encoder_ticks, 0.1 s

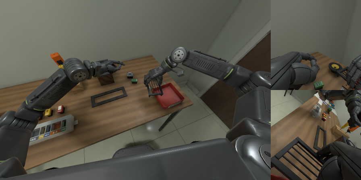R joints 75 60 -76 107 109 -66 -47, 460 -173 110, 0 0 -100, 3 100 0, 74, tips 13 -3 105, 17 83 105, 3 83 105, -11 83 102, -24 79 90. L joints 53 42 -50 120 61 -53 67, 494 9 195, -9 -72 -69, -97 23 -11, 0, tips 27 -66 79, 24 -93 102, 5 -34 54, -8 -32 49, -19 -32 46. Torso joints 659. Base. Camera 127 -12 521, 59 -9 -80, -15 -99 0
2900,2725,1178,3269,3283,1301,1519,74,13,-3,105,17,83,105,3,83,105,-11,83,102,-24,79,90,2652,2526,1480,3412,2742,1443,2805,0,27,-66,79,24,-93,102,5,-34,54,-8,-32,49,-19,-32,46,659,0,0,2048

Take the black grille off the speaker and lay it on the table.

2865,2655,1149,3297,3248,1322,1499,59,15,51,95,17,52,106,3,67,104,-10,74,103,-24,80,90,2570,2675,1545,3482,2795,1546,2810,0,28,-66,79,24,-92,101,5,-34,55,-8,-31,50,-19,-32,46,661,0,0,2048
